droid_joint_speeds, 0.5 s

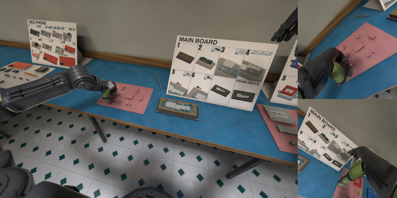R joints 113 43 -67 81 -102 101 -144, 534 -253 326, 0 0 -100, 100 0 0, 96, tips 15 -12 123, 21 106 124, 4 106 125, -13 107 122, -28 104 102. L joints 65 75 -63 120 60 -67 45, 466 321 23, 0 0 -100, -100 3 0, 0, tips 17 -34 107, 19 -54 107, 6 -45 64, -10 -42 58, -21 -41 52. Torso joints 231. Base. Head 16 44. Camera 100 23 443, 69 20 -70, 27 -96 0

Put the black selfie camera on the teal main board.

[0.01, -0.01, 0.00, -0.01, 0.00, 0.00, -0.01, 0.00, 0.000, 0.000, 0.000, 0.000, 0.000, 0.000, 0.000, 0.000, 0.000, 0.000, 0.000, 0.000, 0.000, 0.000, 0.000, 0.24, -0.40, -0.11, 0.00, -0.15, -0.37, 0.33, 1.00, 0.000, 0.000, 0.000, 0.000, 0.000, 0.000, 0.000, 0.000, 0.000, 0.000, 0.000, 0.000, 0.000, 0.000, 0.000, -0.004, 0.000, 0.000, 0.000, 0.00, 0.00]
